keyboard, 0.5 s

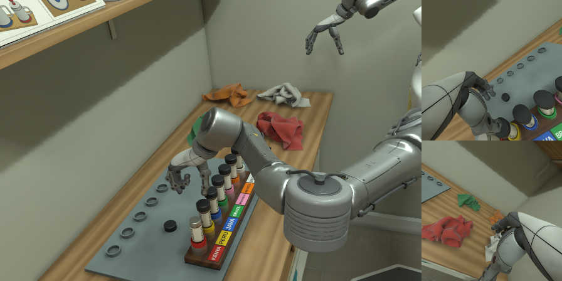R 380 500 1492, 0 100 0, -87 0 49, 104, tips 9 -10 133, 25 112 135, 7 113 135, -11 113 131. L -124 621 858, 0 100 0, 93 0 -36, 52, tips 13 -17 134, 26 -85 136, 7 -85 135, -11 -44 69. Base. Camera 1602, -6 49 87, 99 12 0

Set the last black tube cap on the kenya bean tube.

L> a66 f71 w38
